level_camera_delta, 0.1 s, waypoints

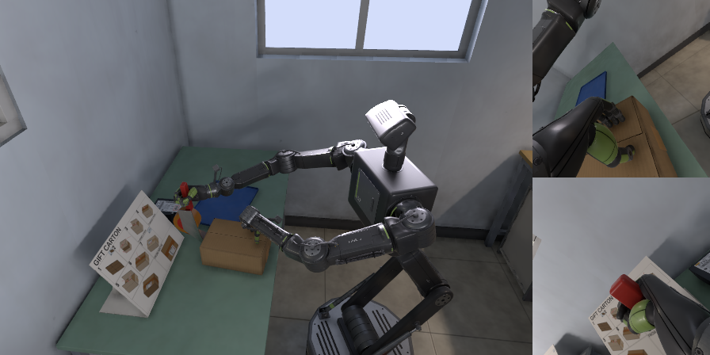R -369 880 1120, -51 0 -86, -86 3 51, 0, tips 10 54 110, 19 32 102, 5 36 76, -8 27 74, -19 29 76. L -51 1058 1111, -1 100 1, -6 0 -100, 46, tips 16 -16 124, 21 -76 125, 4 -79 125, -12 -80 122, -28 -82 110. Base. Camera 1177, -1 57 82, 100 1 0

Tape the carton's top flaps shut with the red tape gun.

R505505500501500496500t508529480i500498498m500496498r500500499l503498494 L499509497500500500502t499501500i500498501m500500500r500500500l500499500 B500500500
